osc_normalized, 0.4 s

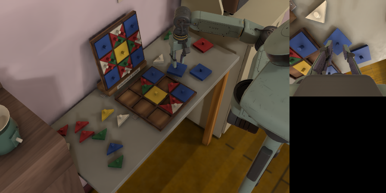R 649 -189 60, 1 0 -100, -51 -86 0, 30. Base. Camera 56 736 1133, 41 -48 -77, -77 -64 -1

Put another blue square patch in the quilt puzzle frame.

[-0.003, 0.000, -0.066, 0.000, 0.000, 0.000, 0.51, 0.000, 0.000, 0.000]
